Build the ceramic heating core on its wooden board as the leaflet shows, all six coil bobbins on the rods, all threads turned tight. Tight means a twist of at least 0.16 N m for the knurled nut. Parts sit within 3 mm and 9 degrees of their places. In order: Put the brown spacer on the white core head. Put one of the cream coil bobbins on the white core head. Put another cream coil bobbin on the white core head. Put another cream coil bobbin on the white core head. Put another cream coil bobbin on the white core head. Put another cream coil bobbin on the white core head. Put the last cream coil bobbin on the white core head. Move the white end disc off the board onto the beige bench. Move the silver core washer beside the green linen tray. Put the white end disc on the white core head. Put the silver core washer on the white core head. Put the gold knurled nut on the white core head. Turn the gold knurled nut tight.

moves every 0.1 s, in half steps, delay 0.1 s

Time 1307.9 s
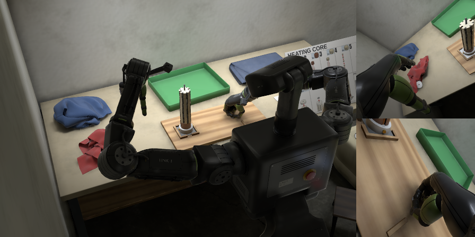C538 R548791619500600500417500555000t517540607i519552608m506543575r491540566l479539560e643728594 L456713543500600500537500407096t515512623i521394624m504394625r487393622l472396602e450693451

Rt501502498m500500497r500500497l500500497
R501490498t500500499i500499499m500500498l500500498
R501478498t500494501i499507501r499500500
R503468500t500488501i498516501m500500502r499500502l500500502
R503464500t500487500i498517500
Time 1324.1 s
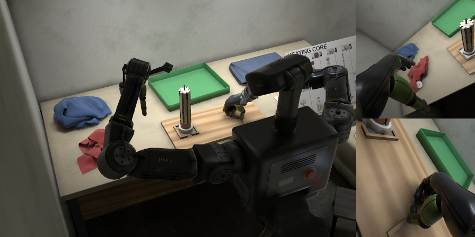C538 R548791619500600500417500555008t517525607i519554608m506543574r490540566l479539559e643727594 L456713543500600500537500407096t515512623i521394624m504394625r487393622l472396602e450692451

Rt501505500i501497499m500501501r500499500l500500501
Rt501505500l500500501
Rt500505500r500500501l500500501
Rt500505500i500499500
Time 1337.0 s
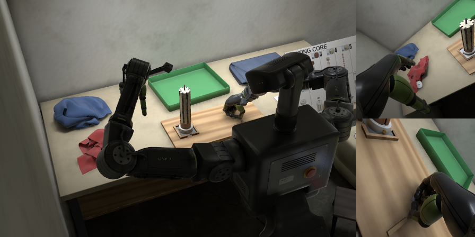C538 R548791619500600500417500555001t518534607i519555608m506543574r490540566l478539560e643728593 L456713543500600500537500407096t515512623i521394624m504394625r487393622l472396602e450692451

Rt500503500i500497500
Rt500503500
Rt500503500
Rt500505500
Rt500505500
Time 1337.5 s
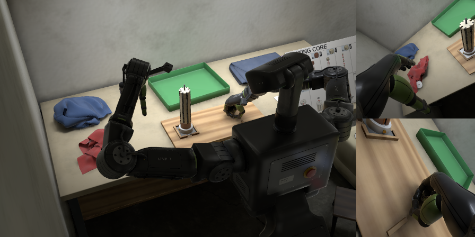C538 R549791619500600500417500555000t518538607i519551608m506543574r490540566l478539560e643728593 L456713543500600500537500407096t515512623i521394624m504394625r487393622l472396602e450692451

Rt500500499i500499499
Rt500502498i500497498m500500498r500500498l501500499
R501496498i501497498l501500498
R501486498t500498499i500502499e499486502
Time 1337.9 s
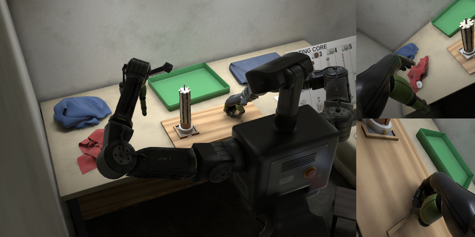C538 R549791619500600500417500555000t517539606i519551608m507543573r490540565l479539559e643728593 L456713543500600500537500407096t515512623i521394624m504394625r487393622l472396602e450692451

R501472498t500491500i499512500m500500501r499500500l500500501
R503464500t500486501i498516500r500500502
R503462500t500489500i498516500
R503464500t500491501
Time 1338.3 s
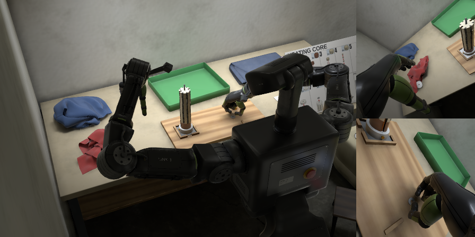C538 R548785619500600500417500555009t517530607i518563608m507543574r490540566l479539559e643725594 L456713543500600500537500407096t515512623i521394624m504394625r487393622l472396602e450692451

R503468500t499496500
R503480500
R501492498
hold
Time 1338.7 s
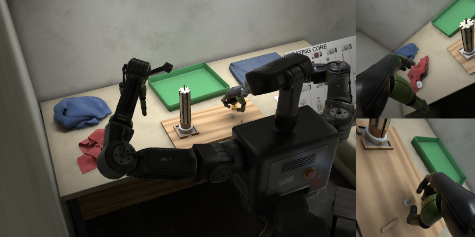C538 R548780619500600500417500555018t517524607i517570607m507543574r491540566l479539560e644722593 L456713543500600500537500407096t515512623i521394624m504394625r487393622l472396602e450692451

hold
R501516498
R501532498
R501540498
R501538498
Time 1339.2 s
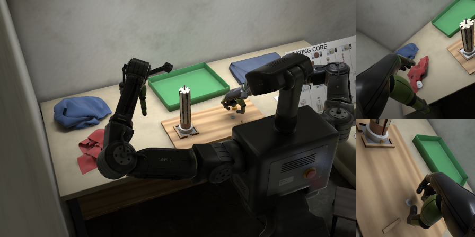C538 R548785619500600500417500555018t516524607i517570607m507543574r491540566l479539560e643725594 L456713543500600500537500407096t515512623i521394624m504394625r487393622l472396602e450692451

R501530498
R501518498
R503508500
hold
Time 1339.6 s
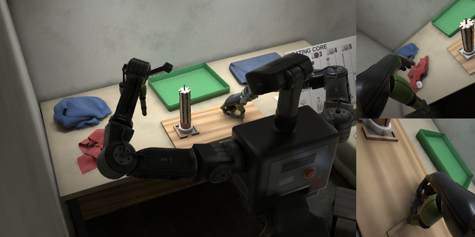C538 R548791619500600500417500555018t516524607i517570607m507543574r491540566l479539560e643728594 L456713544500600500537500407096t515512623i521394624m504394625r487393622l472396602e450692451

hold
Rt501500500
Rt501505500i500495500
hold
hold
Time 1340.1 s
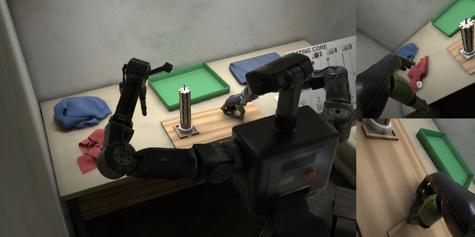C538 R548791619500600500417500555015t517526607i517568608m507543574r491540566l479539560e643728594 L456713543500600500537500407096t515512623i521394624m504394625r487393622l472396602e450692451

Ri500495500
Rt500501500
Rt500501500i500495500
Rt500503500i501495500
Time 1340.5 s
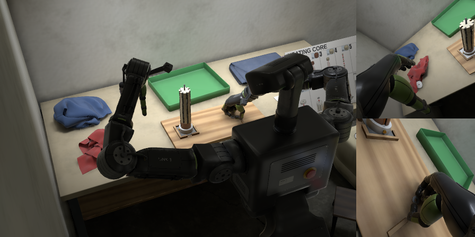C538 R548791619500600500417500555009t517529607i518562608m507543574r491540566l479539560e643728594 L456713543500600500537500407096t515512623i521394624m504394625r487393622l472396602e450692451

Rt500504500i500495500
Rt500504500i500495500
Rt500504500i500495500
Ri501495500
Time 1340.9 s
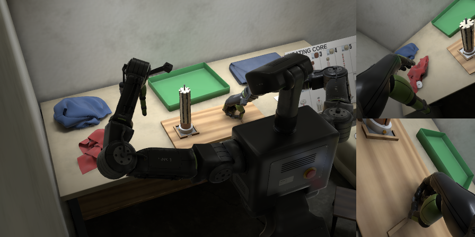C538 R548791619500600500417500555002t517533607i518557608m507543574r491540566l479539560e643728594 L456713543500600500537500407096t515512623i521394624m504394625r487393622l472396602e450692451

Rt500503500i501495500
Rt500503500
Rt500503500
Rt500503500
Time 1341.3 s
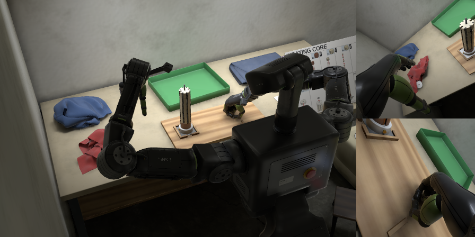C538 R548791619500600500417500555000t517537607i519552608m507543574r491540566l479539560e643728594 L456713543500600500537500407096t515512623i521394624m504394625r487393622l472396602e450692451

Rt500505500
Rt500505499
Rt500502499i500498499r500500499
Rt500502498i500497498m500500498r500500498l500500498
R501496498
R501484498t501498499i500502499
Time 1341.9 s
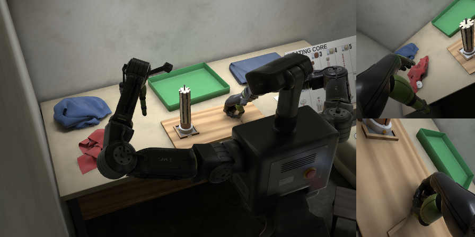C538 R548791619500600500417500555000t517540607i519551608m507543573r491540565l479539559e643728594 L456713543500600500537500407096t515512623i521394624m504394625r487393622l472396602e450692451

R501472498t500490500i498512500m500500501r499500500l500500501
R503464500t499485500i498516500m500500502r499500501
R503462500t499488499i498516500r500500502e502474501
R503464500t500492500i499509500
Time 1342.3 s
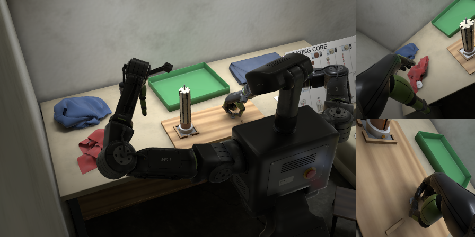C538 R548786619500600500417500555005t517532606i518561608m507543573r490540565l478539559e643726594 L456713544500600500537500407096t515512623i521394624m504394625r487393622l472396602e450692451

R501468498
R503480500
hold
hold
